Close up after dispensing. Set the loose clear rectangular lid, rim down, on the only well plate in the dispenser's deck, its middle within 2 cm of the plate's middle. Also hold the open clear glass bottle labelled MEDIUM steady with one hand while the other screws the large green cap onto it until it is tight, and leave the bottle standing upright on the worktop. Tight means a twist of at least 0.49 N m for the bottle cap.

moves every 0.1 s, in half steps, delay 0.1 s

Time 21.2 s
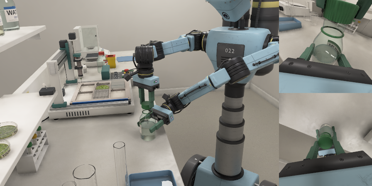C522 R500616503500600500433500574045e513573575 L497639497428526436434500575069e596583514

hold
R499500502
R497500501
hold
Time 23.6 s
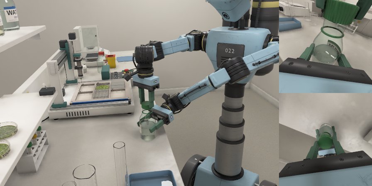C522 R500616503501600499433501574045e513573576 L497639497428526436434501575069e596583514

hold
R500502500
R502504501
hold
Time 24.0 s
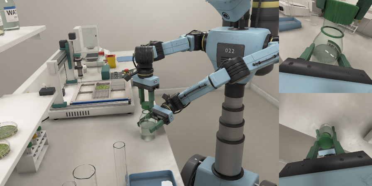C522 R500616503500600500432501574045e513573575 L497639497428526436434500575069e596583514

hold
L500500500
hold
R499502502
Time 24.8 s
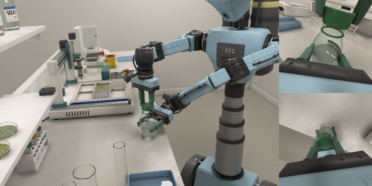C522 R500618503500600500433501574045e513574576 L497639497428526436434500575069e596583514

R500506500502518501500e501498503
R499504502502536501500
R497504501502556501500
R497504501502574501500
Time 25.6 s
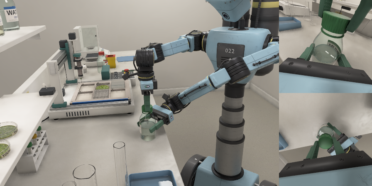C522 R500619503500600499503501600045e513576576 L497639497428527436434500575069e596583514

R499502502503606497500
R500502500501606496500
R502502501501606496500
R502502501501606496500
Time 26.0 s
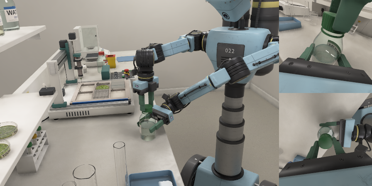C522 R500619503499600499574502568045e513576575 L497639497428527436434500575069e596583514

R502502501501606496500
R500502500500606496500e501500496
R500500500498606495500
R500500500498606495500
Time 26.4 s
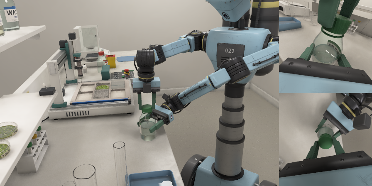C522 R500619503498600500600502494045e514577575 L497639497428526436434500575069e596583514

R500500500498604495500
R501500498498606495500
R501500498497606497500
R501500498497606497500
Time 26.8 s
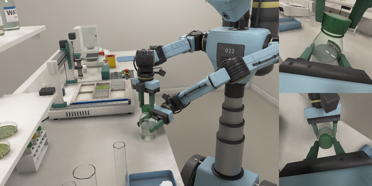C522 R500620503499600501566502425045e515579574 L497639497428526436434501575069e596583514

R500500500495606496500e495506502
R500500500495604496500
R498500499494606498500
R499500497494604498500
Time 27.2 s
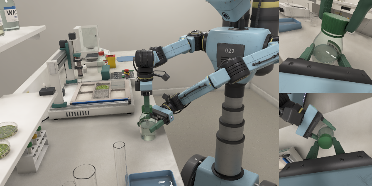C522 R500620503500600501493501400045e515580574 L497639497428525436434502575069e596583514

R499500497496588499500
R498500499496570500500
R498498499497556501500
R498500499497542501500
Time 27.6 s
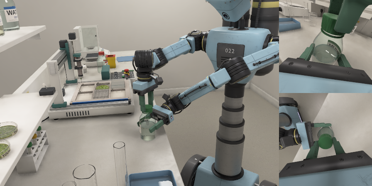C522 R500620503501600500434500425045e516583574 L497639497426526437435500576069e596583513

R498500499499526502500
R498498499499514502500
hold
hold
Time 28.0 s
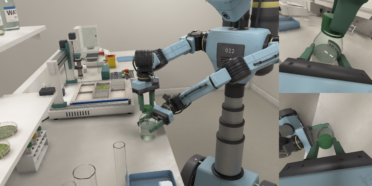C522 R500620503501600499422500437045e516583574 L497639497426526438436500577069e596583513

R498498499501504503519 L501502496500494500527
hold
L500500500
hold
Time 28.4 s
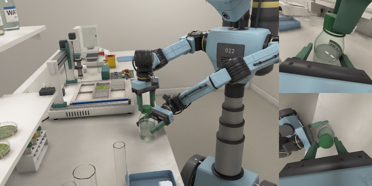C522 R500619503500600500421500438062e516583573 L497639497427526437435500576090e596583513

hold
hold
R500492500 L508498507
R502476501 L519494518
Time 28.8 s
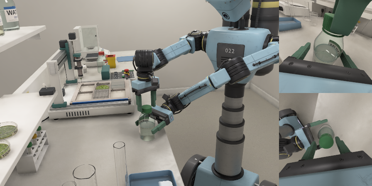C522 R500619503500600500421500439064e516583573 L497639497427526436434500575096e596584514

R504456501e498472495 L534486530
R503438503e496458499 L550482542e505462481
R508430518e485454511 L558476551e504460482
R519430535e470456534 L561470555e506458485
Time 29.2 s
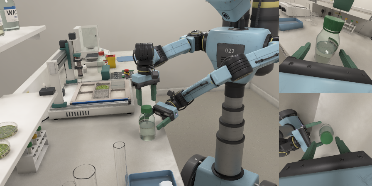C522 R500611503500600500421500439064e515578573 L504637503427526436434500575096e597578510

R526440546e462462544 L560466552
R527454548 L552462545
R524470539 L539468534
R517482528e482470532 L526478522e499490497
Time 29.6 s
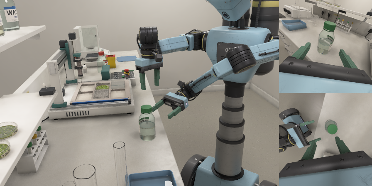C522 R505597512500600499421499439064e509570581 L517629514427526436434500575096e598569508

R509490516e486466525 L515486512e501490498
R504494508
hold
hold
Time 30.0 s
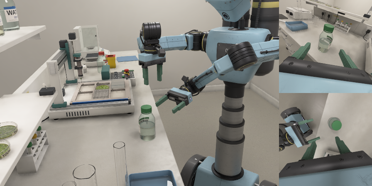C522 R508595516500600500421500439064e506566586 L521626518427526436434500575096e599567507

hold
L499500502
hold
hold
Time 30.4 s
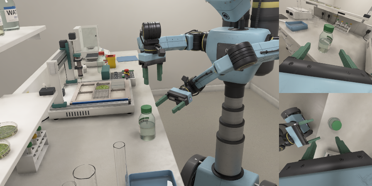C522 R508595516500600499421500439064e506566585 L520626518427526436434500575096e599567507

hold
hold
hold
hold
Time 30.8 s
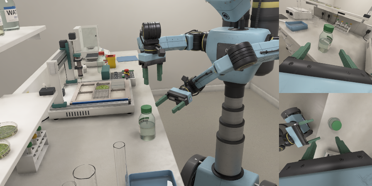C522 R508595516500600499421500439064e506566585 L520626518427526436434500575096e599567507

done
